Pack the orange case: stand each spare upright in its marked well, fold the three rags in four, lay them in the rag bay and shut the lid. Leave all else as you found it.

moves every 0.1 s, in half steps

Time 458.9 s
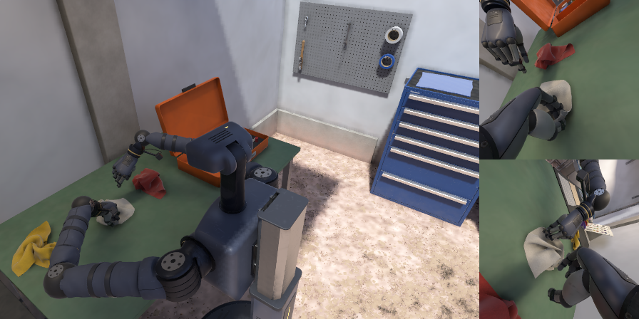C536 R372728522460591513468500405025t515519625i515575625m506543574r490540566l478539560e474694534 L371748479500600500485500401003t515461623i524442624m507443624r490458556l478458551e381698378

Rt500484501i503518501m498512532
Rt500475499i506525499m498541547
Rt501480499m500553538 Lt501495499
Rt500486498i505509499m502543516
Rt500493498i503503500m502525502 Li499504500
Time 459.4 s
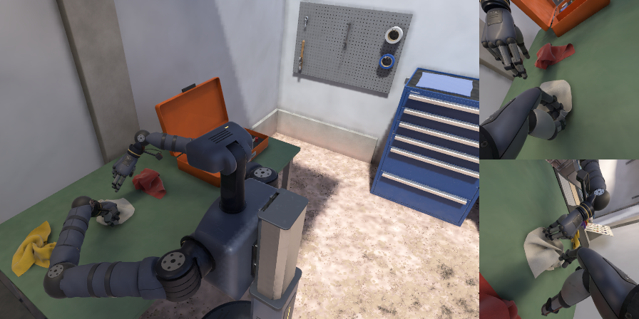C536 R372728522460591513468500405091t515492624i521602625m505594626r490540566l478539560e474694534 L371748479500600500485500401003t515460623i524442624m507443624r489457556l478458551e381698378

Ri502503500m501512500 Li499504499m499503499
Ri501503499m500506499 Lt501495498
Lt501494498
Rt500499500 Li500504499m500503499
hold
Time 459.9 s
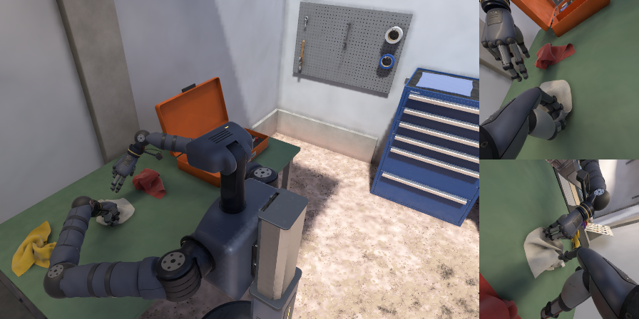C536 R372728522460591513468500405096t515488623i523603625m506606625r490540566l478539560e474694534 L371748479500600500485500401002t515460623i523443625m506443624r489457556l478458551e381698378

hold
hold
Rt500503501i500498500m500496500 L500494497
Rt500512501i500490500m500487500 L501486494
Rm500487500 L498480491
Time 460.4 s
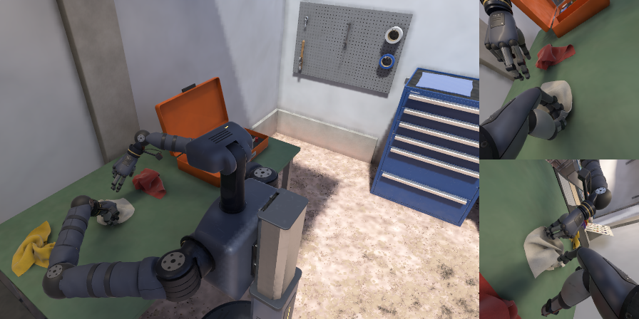C536 R372728522460591513468500405085t515496625i523594627m506597625r490540566l478539560e474694534 L371747478500600500485500401002t515461623i524443625m506444624r489457556l478458551e381697378

Rt500512500i501494498m500487500 L498478491
Rt500512500i501492499m500488500 L498478491
Rt500513500i500488500m500488500 L498480491
Rt500504500i500497500m500499500l501500499 L498482491
Rt500509500i500496500m500497500r500500498l501500498 L499486496
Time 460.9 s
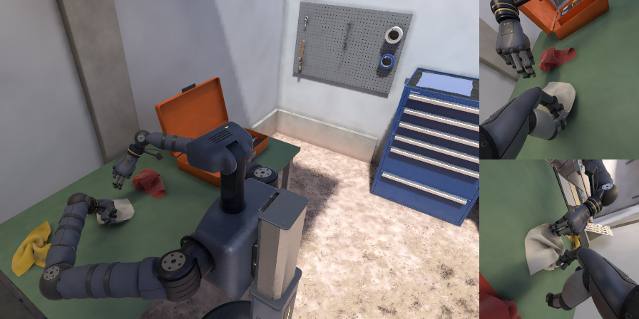C536 R372728522460591513468500405058t515510624i524584625m506583625r490540566l479539560e474694534 L370741476500600500485500401002t515461623i524443625m506444624r489457556l478458551e380695375

Rt500499500i500499500m501500500r500500499l500500499 L500492497
Rt500505500i500496500m500496500
Rt500501500r500500501l500500501 L500500500
Rt500506500i500497500
Rt500501500i500499500 L502500499
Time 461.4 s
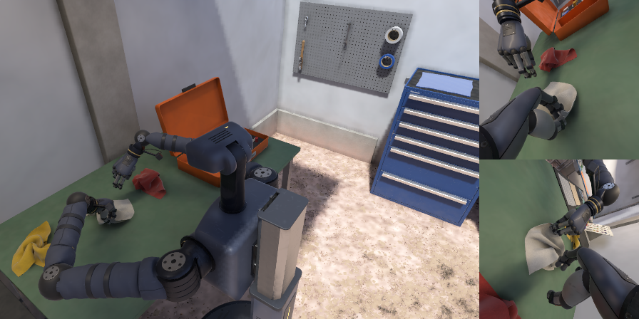C536 R372728522460591513468500405048t515516624i524579625m506580625r490540566l479539560e474694534 L370741476500600500485500401002t515461623i524443625m506444624r489457556l478458551e380695375

R503498500t500499500 L507498492
R504498499500502497500 L509494483
R508498497499506496500 L516490472
R508498494498506494500 L522486463
R511498494497508492500 L525484458
